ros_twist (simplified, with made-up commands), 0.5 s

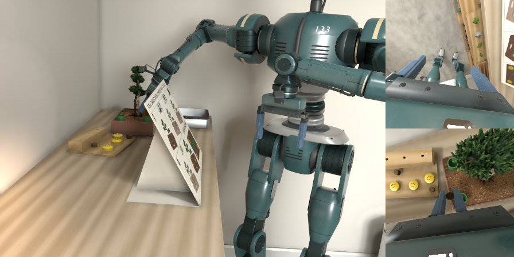R 228 -585 978, 24 -45 -86, -84 -54 5, 20. L 360 58 1019, 0 0 -100, 0 -100 0, 110. Base. Camera 1340 447 1317, -79 -55 -26, -58 81 5

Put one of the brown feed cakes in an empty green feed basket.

right_twist: {linear: {x: -0.046, y: -0.005, z: -0.002}, angular: {x: 0.06, y: -0.05, z: 0.03}}
right_gripper: {position: 0.018}
left_twist: {linear: {x: 0.000, y: 0.000, z: 0.000}, angular: {x: 0.00, y: 0.00, z: 0.00}}
left_gripper: {position: 0.110}
cmd_vel: {linear: {x: 0.000, y: 0.000}, angular: {z: 0.000}}
